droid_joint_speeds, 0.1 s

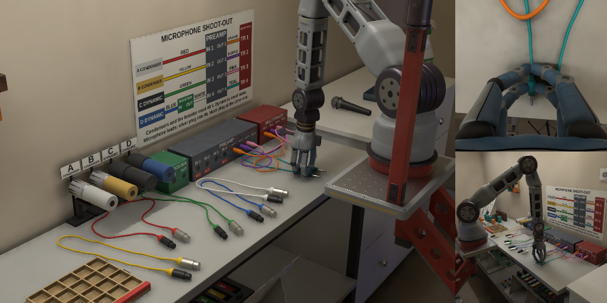R joints 23 52 127 -4 -1 61, 573 -162 15, 3 -1 -100, 16 -99 2, 0, tips 19 -6 147, 18 6 147, -18 12 145, -18 -11 145. Torso joints 549. Base. Camera -308 1359 866, 56 -72 -41, -79 -62 0

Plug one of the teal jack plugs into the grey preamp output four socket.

[0.00, 0.00, 0.00, 0.03, 0.00, -0.02, 1.00, 0.000, 0.000, 0.000, 0.000, 0.000, 0.000, 0.000, 0.000, 0.000, 0.000, 0.000, 0.000, 0.000, 0.000, 0.000, 0.00]
